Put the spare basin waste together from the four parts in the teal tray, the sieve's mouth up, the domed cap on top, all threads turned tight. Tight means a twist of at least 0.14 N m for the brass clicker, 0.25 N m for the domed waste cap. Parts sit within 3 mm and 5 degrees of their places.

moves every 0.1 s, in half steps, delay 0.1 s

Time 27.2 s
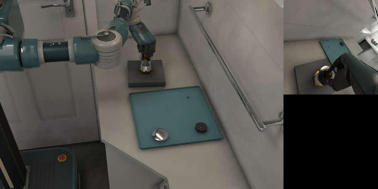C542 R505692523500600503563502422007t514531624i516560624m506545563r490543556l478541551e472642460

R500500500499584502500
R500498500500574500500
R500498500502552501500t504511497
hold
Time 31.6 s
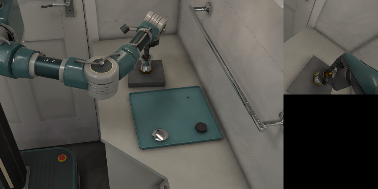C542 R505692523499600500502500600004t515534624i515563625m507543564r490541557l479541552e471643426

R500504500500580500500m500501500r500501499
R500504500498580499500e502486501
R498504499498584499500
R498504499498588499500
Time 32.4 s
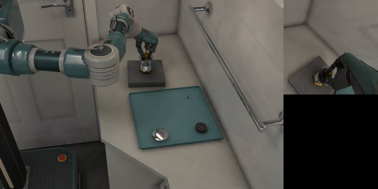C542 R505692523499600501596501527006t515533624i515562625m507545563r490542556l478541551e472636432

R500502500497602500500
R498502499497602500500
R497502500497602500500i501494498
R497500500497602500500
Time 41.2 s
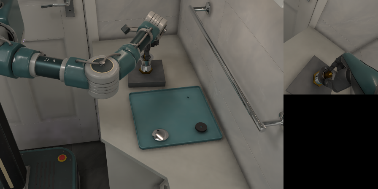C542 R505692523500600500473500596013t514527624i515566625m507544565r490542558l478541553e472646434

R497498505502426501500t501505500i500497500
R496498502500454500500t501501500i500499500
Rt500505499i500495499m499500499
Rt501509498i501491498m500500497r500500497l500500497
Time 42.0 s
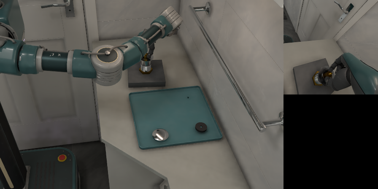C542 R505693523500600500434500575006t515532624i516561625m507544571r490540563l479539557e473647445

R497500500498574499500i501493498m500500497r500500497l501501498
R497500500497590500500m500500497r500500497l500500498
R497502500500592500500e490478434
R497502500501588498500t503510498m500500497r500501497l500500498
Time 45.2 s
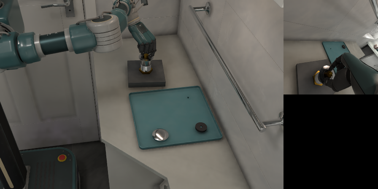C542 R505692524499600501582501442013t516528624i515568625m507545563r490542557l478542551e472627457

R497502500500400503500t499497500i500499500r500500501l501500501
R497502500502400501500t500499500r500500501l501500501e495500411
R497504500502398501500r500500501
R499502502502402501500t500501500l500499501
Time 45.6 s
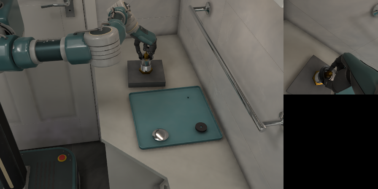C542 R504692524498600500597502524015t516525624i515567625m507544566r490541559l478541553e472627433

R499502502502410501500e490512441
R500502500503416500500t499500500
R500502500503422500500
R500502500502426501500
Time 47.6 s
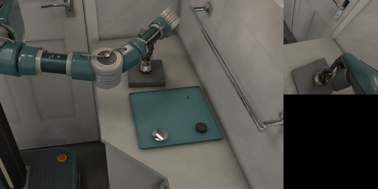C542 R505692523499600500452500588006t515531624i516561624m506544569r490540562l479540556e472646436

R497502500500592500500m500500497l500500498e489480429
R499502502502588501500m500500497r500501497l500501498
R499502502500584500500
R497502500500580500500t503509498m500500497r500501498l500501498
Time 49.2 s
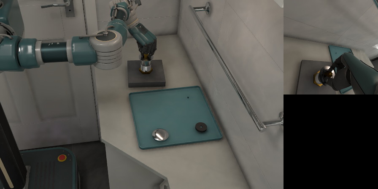C542 R505692524499600502579502438006t515532624i516561625m506545563r490543556l478542551e472639458

R496498502499602502500
R496498502499598502500
R496498502499584502500
R496496502499564502500t502505499i501495499
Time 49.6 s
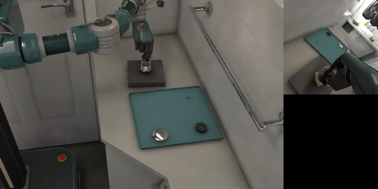C542 R505693524500600502525502403006t515533624i516562625m506545563r490543556l478542551e469635471

R496496502500536500500t500501500i500499500
R494498501500504500500t500499500i500501500
R494500501499468502500t500498500
R496500499499440502500t500497500i500501500e512496462
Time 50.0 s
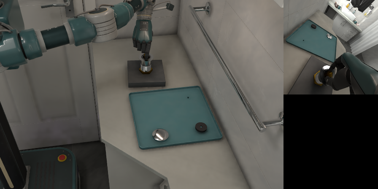C542 R505693524500600501496501400007t515532624i516564625m506545563r490543556l478542551e467631478

R497500498502416501500t500497500i500502500e520496441
R498500499502402501500t500497500
R498500499500398500500
R498500499500398500500i500499500e515496417
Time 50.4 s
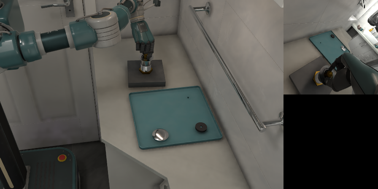C542 R505692524498600501561502421012t515529624i516566625m506545563r490543556l478542551e471628462

R498500499500400500500
R498502499502400501500
R497502500502398501500e499490408
R497502500502398501500
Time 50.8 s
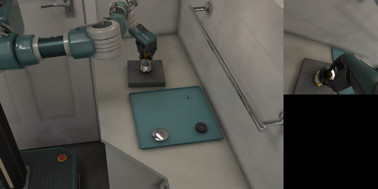C542 R505692524498600500597502476011t515528624i516565625m506545563r490543556l478542551e473627447

R497502500502398501500
R500502500502402501500e490512427
R500502500503416500500
R499500502503436500500
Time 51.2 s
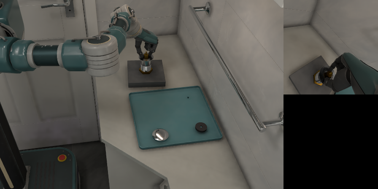C542 R505692524498600499587502550011t516529624i516565625m506545563r489543556l478542551e471628430

R499500502502466501500t499499500
hold
hold
Rt499500500
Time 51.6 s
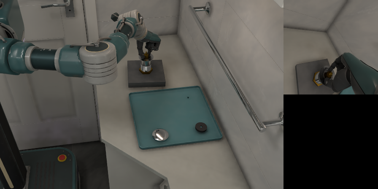C542 R505692524499600500568501573012t515528624i516565625m506545563r489543556l478542551e470629425

hold
R499502502
R500504500
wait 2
R499502502i499500500m500499505r500498505l501498504
R499502502500502500500t500504500i500497500m500498512r501498510l501497509
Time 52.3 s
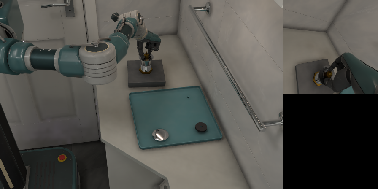C542 R505692524498600500568501573012t515528624i515565625m506545564r490542557l478541552e470629425

R499502502500504500500
Ri500496500
R499502502498502499500t500504500i500501500
R497502500498506499500t500504500i500501500
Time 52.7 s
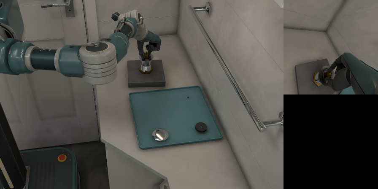C542 R505692524498600500569501572008t515530624i515563626m506543574r490541566l479539560e470629425

R497500500500520500500t500503499i501495499e501492508
R496500502500534500500t501514495i502484495m500500498r500500498l500500498
R498500503498542499500t503523491i504473489m500500497r499500497
R497500500498544499500t504527489i505470487m500500497l501500497
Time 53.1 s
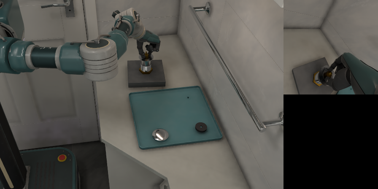C542 R505692523498600500584501555006t514532624i517562626m506543573r490541564l479539558e471628428

R496500502500542500500m500500497r500500497
R496500502500542500500t505527489m500500497r500500497l501501497e504492532
R497500500498542499500m500500497
R497500500497542500500t509527489m500500497r500500497l500500498
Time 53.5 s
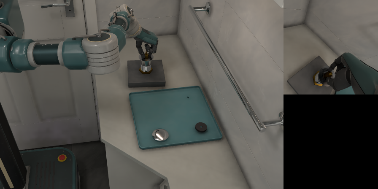C542 R505692524499600501596501530004t510533623i517562626m506543569r490541561l479540555e472627433

R497500500497542500500m500500497l500500498
R497500500500488500500
R498500499500470500500t513527489m500500497r500501498l500501498
hold
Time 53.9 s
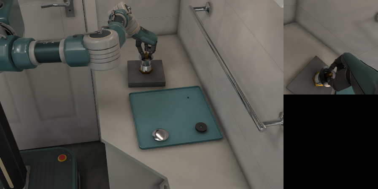C542 R505692524499600502597500523004t510533623i517562626m506543566r490541559l479540553e472627436

hold
Rm500501498r500501499l500501499
R497498500500504500500
R497498500500510500500
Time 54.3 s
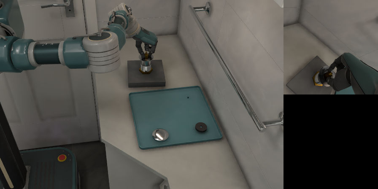C542 R505692524499600502597500524005t510533623i517562626m506544563r490542557l478541552e472627434

R499500502500500500500t512527489m500501500r499501499
hold
hold
hold
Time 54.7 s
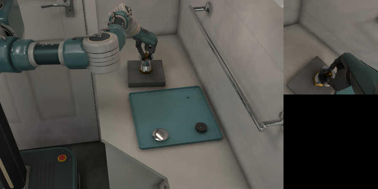C542 R505692524499600502597500524005t511533623i517562626m506545563r490543556l478542551e472628434

hold
R497498500498508499500
R497498500498514499500
R499498502499520502500
R497498500500500500500
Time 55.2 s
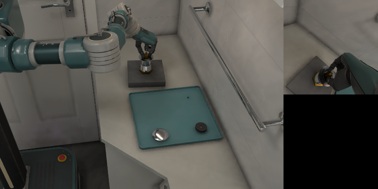C542 R505692524500600502598500518005t510533623i518562626m506545563r490543556l478542551e472628436

Rt514527488
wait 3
Rt512526490
Rt507513496i501486495
R499498502498500499500t500499500i500501500
hold
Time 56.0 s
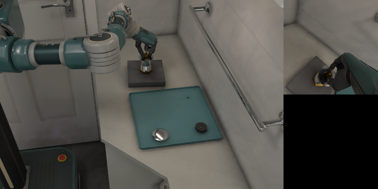C542 R505692524500600502598500520006t511533623i518562626m506545563r490543556l478542551e472628435

R496498502498502496500t500499500i499502500
R496498502499502494500t501499500i500503500
R498498503499502494500t500497500i500504500
R499498502t502495500i499504500m500499505r500499504l500499503
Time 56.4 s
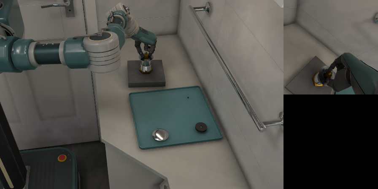C542 R505692524502600502598497520009t511531623i517564626m506545563r490543556l478542551e472628435

Rt503496501m500498507
Rt503498501i498501500m500498508r501497504l501498506
Rm500500506r500499505
Rt502503500i499496499m500501505r500499506l501499505
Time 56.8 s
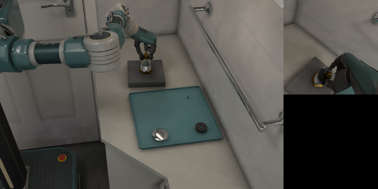C542 R505692524504600501598496519014t514526624i516568626m507543571r490540561l478540556e472628436

R496500502t501506500i500493500
R496502502500502500500i500494500
Rt500504500i500495500
R497500500500504500500t501500500
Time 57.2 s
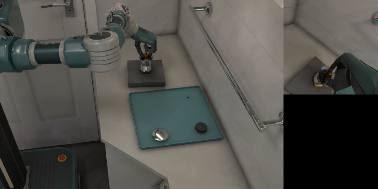C542 R505692524503600501598496519008t515530624i515563626m507544574r490540566l479539560e472628436

Rt501510497i502488496m500500498r500500499l500500499
R499500502498502499500t502521492i504478491m500500497r500500497l500500497
R497500500498502499500t503529488i506471486m500500497l501500497
R496500502500504500500m500500497r500500497
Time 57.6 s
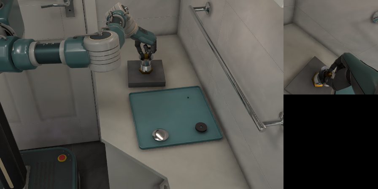C542 R505692524504600501599496517006t515532624i516560625m507544573r490540565l479539559e472628436

R498500503501512498500m500500497r500500497l501501497
R499500502501518498500m500500497
R499500502500524500500m500500497r500500497l500500498
R497498500500530500500m500500497r500501497l500500498e501494533
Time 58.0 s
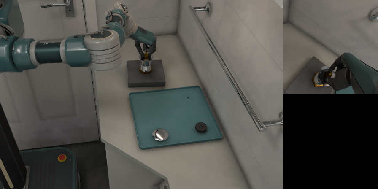C542 R505692524504600501600496506004t513533624i516560625m507544569r490540561l479540555e472628440

R497498500498532499500
R497498500498532499500t507527489m500500497r500501498l500501498
R497498500500532500500
R497498500500532500500t508528489m500500497r500501498l500501498
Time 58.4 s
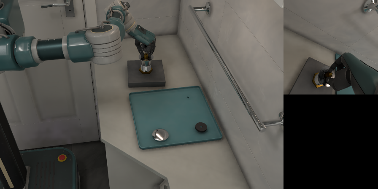C542 R505692524504600500599496486004t511533624i516560625m507544566r490541558l479540553e473627445

R497498500498532499500
R497498500498530499500
R497498500500522500500t509528488i505473487m500501499r499502499l500501500
R496498499500516500500
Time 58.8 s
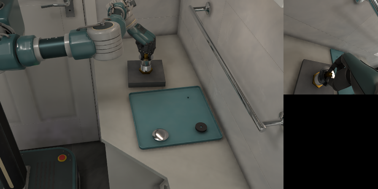C542 R505692524503600499592497461004t511533624i516560625m507544563r490542556l478541551e472629452

R496498499500512500500
R497498500500510500500t511528488
R497498500500510500500
R497498500500512500500
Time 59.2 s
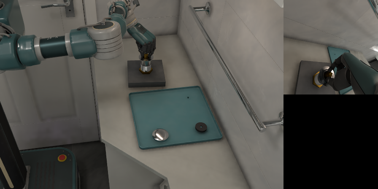C542 R505692524503600499588497453004t511533623i518560625m507545562r490543556l478542551e472630454

R497498500500520500500
R497496500498526499500t512528488
R496496502500522500500e498500528
R497498500500516500500t513528488
